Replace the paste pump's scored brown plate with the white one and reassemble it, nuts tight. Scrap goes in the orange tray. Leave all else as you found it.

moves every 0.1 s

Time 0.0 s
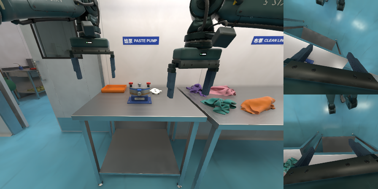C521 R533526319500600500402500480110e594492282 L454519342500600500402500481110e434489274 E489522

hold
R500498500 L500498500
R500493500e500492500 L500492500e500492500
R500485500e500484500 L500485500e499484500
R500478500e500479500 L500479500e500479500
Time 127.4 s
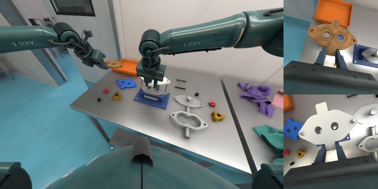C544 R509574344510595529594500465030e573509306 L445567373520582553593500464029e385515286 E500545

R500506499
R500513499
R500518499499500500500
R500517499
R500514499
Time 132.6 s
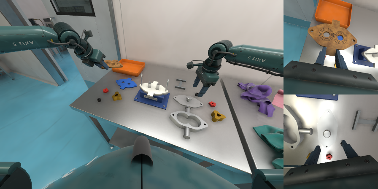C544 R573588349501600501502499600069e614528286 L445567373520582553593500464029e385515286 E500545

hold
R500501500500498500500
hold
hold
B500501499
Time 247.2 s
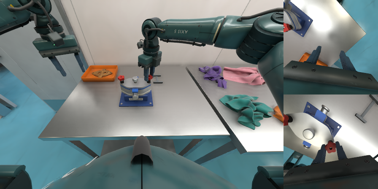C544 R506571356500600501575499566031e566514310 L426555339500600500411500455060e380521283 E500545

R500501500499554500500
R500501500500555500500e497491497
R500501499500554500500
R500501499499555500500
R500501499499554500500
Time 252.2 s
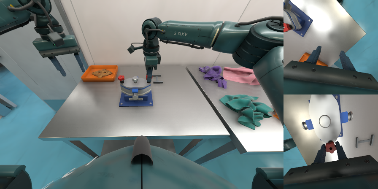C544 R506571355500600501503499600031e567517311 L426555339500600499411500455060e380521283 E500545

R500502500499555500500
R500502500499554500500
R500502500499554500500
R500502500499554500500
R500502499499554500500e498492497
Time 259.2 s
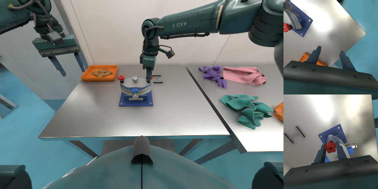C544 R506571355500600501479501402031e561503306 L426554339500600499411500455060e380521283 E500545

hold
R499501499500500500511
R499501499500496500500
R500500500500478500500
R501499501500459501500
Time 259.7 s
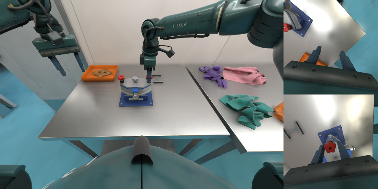C544 R506571355500600500501500400042e561504307 L426554339500600499411500455060e380520283 E500545

R501499501500451501500
R500500500501450500500
R499500500501449500500
R499500500500448500500
R500500501500449500500
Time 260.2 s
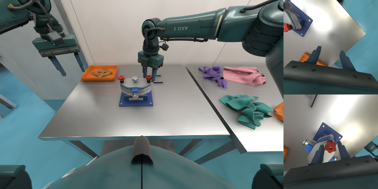C544 R506571355500600500581500442042e564509309 L426554339500600499411500455060e380520283 E500545

R500500501500449500500
R500500500500448500500
R500500500501449500500
R500500500500449500500e502504501
R500500500500449500500
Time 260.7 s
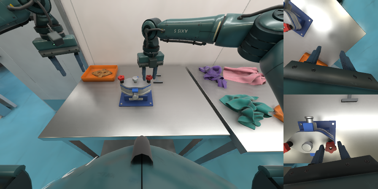C544 R506571355500600501597500523042e566513310 L426555339500600499411500455060e380521283 E500545

R499500500500449500500
R500500500500449500500
R500500500500449500500
R500500500500449501500
R500500500500449501500
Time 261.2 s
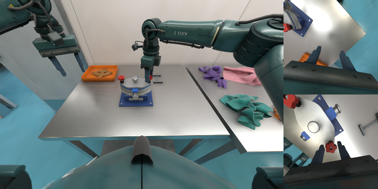C544 R506571355500600500529500596042e566517311 L426555339500600499411500455060e380521283 E500545

R500500500501449500500
R500501499501449500500
R500500500500452500460
R500500500500470500460
R500501500500493500462
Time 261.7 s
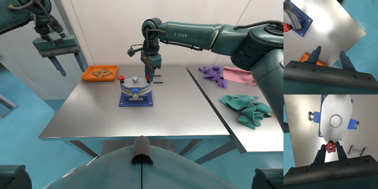C544 R506571355500600501457499590032e567520312 L426555339500600499411500455060e380521283 E500545

R500502500500521500500e499495499
R500502500500544500500
R500502500499554500500
R500502500499556500500
R500502500499556500500
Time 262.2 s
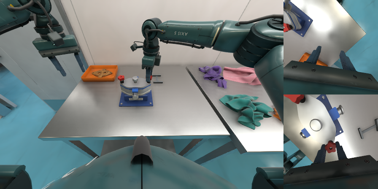C544 R506571356500600501537499593031e567517311 L426555339500600499411500455060e380521283 E500545

R500502500499556500500e498492498
R500502500499556500500
R500502500499556500500
R500502500499556500500
R500502500499557501500
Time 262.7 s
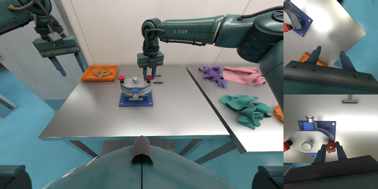C544 R506572356500600501599499516031e566513310 L426555339500600500411500455060e380521283 E500545

R500502500499556501500e497491497
R500502499499555501500
R500502499500556501500
R500502499500555500500
R500502499500546501500
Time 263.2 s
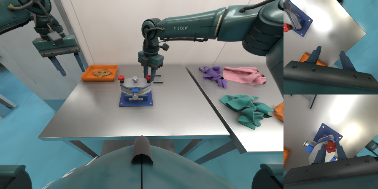C544 R506571356501600501567500426031e564509309 L426555339500600499411500455060e380521283 E500545

R500502499500537501500
R500502499500532500500
R500502499500530500500
R500502499500529500500
R500502499500529500500
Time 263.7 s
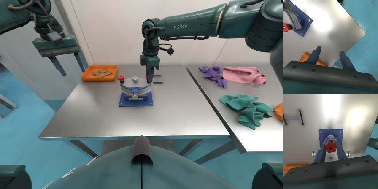C544 R506571355500600501519501402032e563506308 L426555339500600499411500455060e380521283 E500545

R499502499500530500500
R499502499500528500500
R499502499500519500500
R500502499
hold
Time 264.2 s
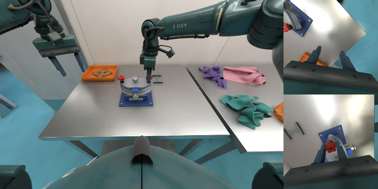C544 R506571355500600501489501401032e562505307 L426555339500600499411500455060e380521283 E500545

hold
R500502499499502500510
hold
hold
hold
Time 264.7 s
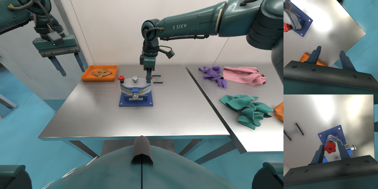C544 R506572355500600501488501401042e562505307 L426555339500600499411500455060e380521283 E500545

R500495500
R501487500
R505480499500497500500
R513478497500490500500
R524481493500485500518e522488490
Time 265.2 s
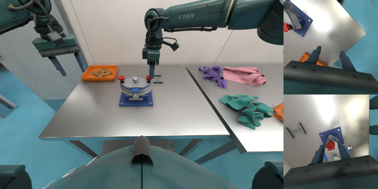C544 R510564354500600501497501400042e564502305 L426555339500600499411500455060e380521283 E500545

R536485489500483500500
R544487486500483500500
R547488486500483500500
R547488486500483500500
R547488486500483499500
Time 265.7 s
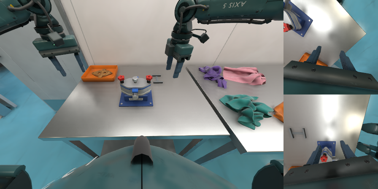C544 R534557347500600501529501404060e586499296 L426555339500600499411500455060e380521283 E500545

R544489486500483499500
R540490487499483500500
R532492490499485500500
R521495494500489499500
R512497497500493499500
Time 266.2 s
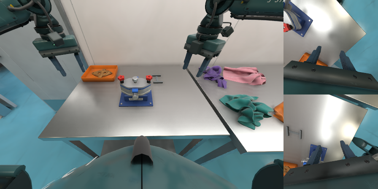C544 R550553342500600501553501415060e601501287 L426555339500600499411500455060e380521283 E500545

hold
hold
hold
hold
hold
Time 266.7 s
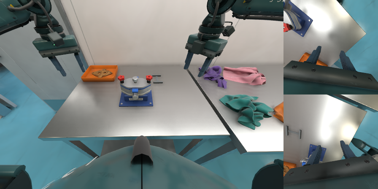C544 R551553341500600501554500416060e602501287 L426555339500600499411500455060e380521283 E500545

hold
hold
hold
hold
hold
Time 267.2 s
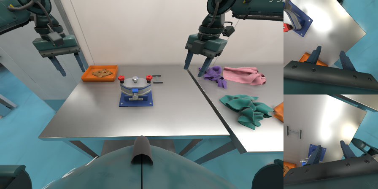C544 R551553341500600501554500416060e602501287 L426555339500600499411500455060e380521283 E500545

done
